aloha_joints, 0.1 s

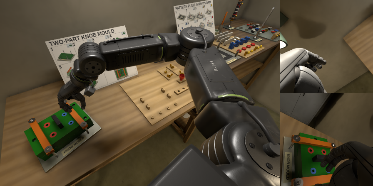R joints 97 45 -94 114 88 -53 13, 475 -46 173, -1 1 -100, 52 86 0, 30, tips 12 18 105, 20 60 105, 6 61 105, -8 34 55, -17 32 50. L joints -7 119 26 110 104 -64 33, 475 345 345, 0 0 -100, -100 0 0, 81, tips 13 10 103, 18 -89 104, 3 -90 105, -11 -90 102, -24 -88 86. Torso joints 664. Base. Head -38 46. Camera 115 -44 536, 55 -44 -71, -62 -78 0
[-0.116, 2.074, 0.451, 1.913, 1.809, -1.114, 0.581, 1.00, 0.013, 0.010, 0.103, 0.018, -0.089, 0.104, 0.003, -0.090, 0.105, -0.011, -0.090, 0.102, -0.024, -0.088, 0.086, 1.691, 0.777, -1.633, 1.994, 1.532, -0.917, 0.234, 0.37, 0.012, 0.018, 0.105, 0.020, 0.060, 0.105, 0.006, 0.061, 0.105, -0.008, 0.034, 0.055, -0.017, 0.032, 0.050, 0.664, 0.000, 0.000, 0.000, -0.668, 0.797]

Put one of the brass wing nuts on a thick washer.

[-0.114, 2.065, 0.447, 1.909, 1.807, -1.115, 0.572, 1.00, 0.013, 0.010, 0.103, 0.018, -0.089, 0.104, 0.003, -0.090, 0.105, -0.011, -0.090, 0.102, -0.024, -0.088, 0.086, 1.692, 0.767, -1.634, 1.991, 1.529, -0.919, 0.241, 0.37, 0.012, 0.017, 0.105, 0.020, 0.060, 0.105, 0.006, 0.061, 0.105, -0.008, 0.034, 0.055, -0.017, 0.032, 0.050, 0.664, 0.009, -0.050, 0.082, -0.668, 0.797]
